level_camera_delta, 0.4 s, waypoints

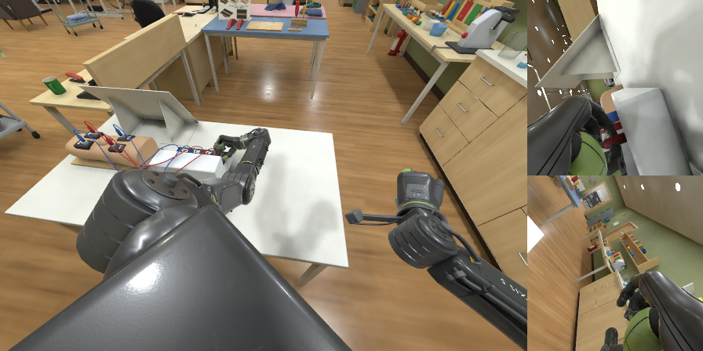R 362 399 251, 55 78 30, 20 -48 85, 18, tips 17 24 107, 17 70 107, 6 44 74, -10 41 65, -21 39 60. L -210 580 550, -72 38 -58, 63 3 -77, 0, tips 17 -36 106, 18 -57 108, 6 -45 63, -10 -43 56, -22 -42 51. Base. Head 45 52. Camera 650, 0 79 62, 100 0 0

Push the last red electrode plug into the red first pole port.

R500500500500500500501t500500500i500500500m500500499r500500500l499500500 L502504500499500500499t503479485i505522483m500500500r500500500l501500500 B500500500 E499500
